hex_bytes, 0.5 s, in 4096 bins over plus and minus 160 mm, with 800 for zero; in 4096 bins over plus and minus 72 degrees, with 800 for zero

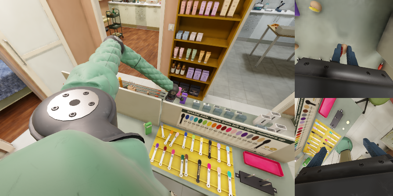R 613 373 28, 0 100 0, 45 0 -89, 110. L 188 805 661, -2 100 1, -56 0 -83, 17. Base. Head 53 46. Camera 1677, 0 72 69, 100 1 0

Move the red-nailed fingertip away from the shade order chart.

80580D8048008008000008617E58007EE5D07A5FF9800800800800800
